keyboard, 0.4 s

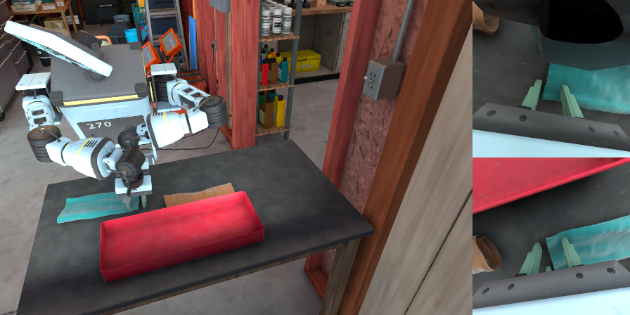R -353 766 826, -13 98 16, -96 -9 -27, 40. L -376 767 898, -2 98 -22, -97 -8 -25, 38. Base. Camera 782, 0 57 82, 100 0 0

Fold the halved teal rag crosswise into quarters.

R> a2 r1 s1 x8 L> a3 s1 x5
